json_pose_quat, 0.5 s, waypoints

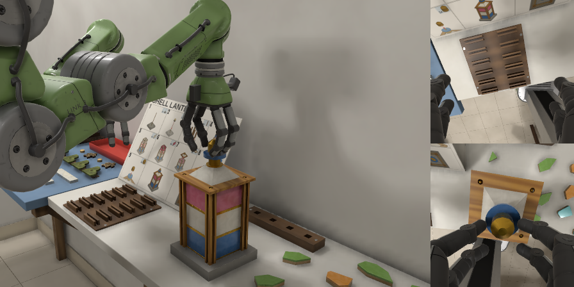R 479 56 275, 0 0 -100, 37 -93 0, 38, tips 18 -27 147, 18 27 147, -18 27 147, -18 -27 147. L 359 402 223, 0 0 -100, 0 -100 0, 126, tips 18 74 147, 18 -74 147, -18 -74 147, -18 74 147. Base. Camera 79 -736 561, 44 84 -30, 89 -46 1
{"right": {"position": [0.479, 0.056, 0.275], "rotation": [0.001, 0.982, 0.191, -0.002], "gripper": 0.038, "thumb": [0.018, -0.027, 0.147], "index": [0.018, 0.027, 0.147], "middle": [-0.018, 0.027, 0.147], "ring": [-0.018, -0.027, 0.147]}, "left": {"position": [0.359, 0.402, 0.223], "rotation": [0.000, 1.000, 0.000, -0.001], "gripper": 0.126, "thumb": [0.018, 0.074, 0.147], "index": [0.018, -0.074, 0.147], "middle": [-0.018, -0.074, 0.147], "ring": [-0.018, 0.074, 0.147]}, "base": [0.000, 0.000, 0.000]}

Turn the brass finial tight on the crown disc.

{"right": {"position": [0.479, 0.055, 0.275], "rotation": [0.001, 0.982, 0.190, -0.002], "gripper": 0.010, "thumb": [0.018, -0.017, 0.147], "index": [0.018, 0.018, 0.147], "middle": [-0.018, 0.017, 0.147], "ring": [-0.018, -0.017, 0.147]}, "left": {"position": [0.359, 0.402, 0.224]}}
